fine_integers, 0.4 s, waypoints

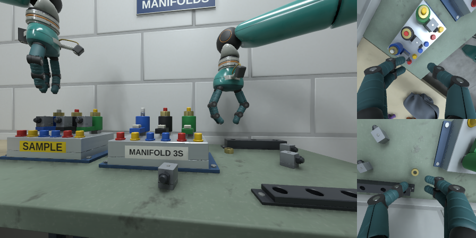R 560 -103 104, 0 1 -100, -15 99 1, 33, tips 0 -26 146, 12 25 147, -12 24 147. L 463 397 194, 1 0 -100, -77 -63 -1, 45, tips 0 31 145, 12 -31 147, -12 -31 146. Base. Head 6 0. Camera 183 9 104, 99 10 0, 10 -99 0
56026,-10299,10408,-2393,31313,196,3337,0,-2594,14560,1151,2506,14682,-1152,2401,14668,46265,39714,19379,-28390,13441,-169,4495,0,3135,14509,1152,-3073,14656,-1152,-3066,14625,0,0,0,1028,16

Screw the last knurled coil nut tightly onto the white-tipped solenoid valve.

56114,-10889,3465,-4185,31102,70,3288,0,-2633,14541,1152,2480,14679,-1151,2403,14706,46277,39730,19375,-28387,13439,-163,4542,0,3196,14524,1151,-3084,14650,-1151,-3033,14641,-1,-6,-3,1028,1
